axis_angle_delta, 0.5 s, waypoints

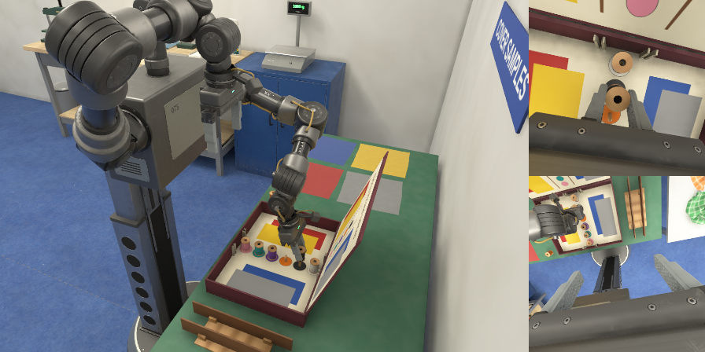R 343 -178 1362, 0 0 -100, 0 -100 0, 110. L 491 14 866, 34 -1 -94, -4 -100 0, 30. Base. Camera 699 -841 1752, -30 77 -56, 93 37 0

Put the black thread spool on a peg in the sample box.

right position: 0.0 0.0 -0.1
left position: 0.0 0.0 -1.4; rotation: -0.33 -0.77 -0.55 0.9; gripper: 2.2
base: 0.0 0.0 0.0
